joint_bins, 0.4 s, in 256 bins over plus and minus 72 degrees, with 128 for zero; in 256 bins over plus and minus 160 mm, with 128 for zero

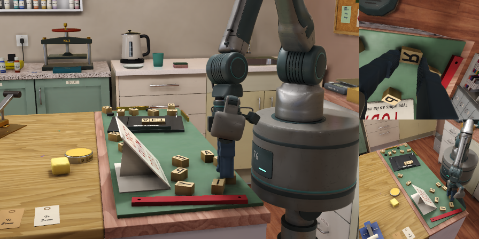R joints -36 29 120 17 23 35, 414 317 40, 6 19 -98, 25 95 19, 38. Torso joints 221. Base. Camera 817 1267 429, -28 -93 -24, -96 29 0

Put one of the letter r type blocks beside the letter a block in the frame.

128 124 128 126 132 130 92 128 128 128 128
